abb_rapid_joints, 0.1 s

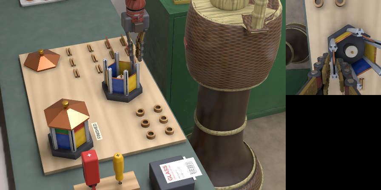R joints -28 6 39 106 -1 28 -73, 437 214 1076, 1 0 -100, 98 20 1, 14. Torso joints 414. Base. Camera 564 1667 2111, -8 -76 -65, -99 11 0
MoveAbsJ [-27.8,6.4,38.7,105.7,-0.5,28.3,-73.5], vmax, fine, tool0;
g_MoveTo 14.0;
Set_torso [414.3];
Set_base [0.0,0.0,0.0];

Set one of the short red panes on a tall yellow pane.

MoveAbsJ [-26.7,2.9,36.4,107.3,-0.4,32.7,-74.6], vmax, fine, tool0;
g_MoveTo 22.0;
Set_base [0.1,0.0,0.0];
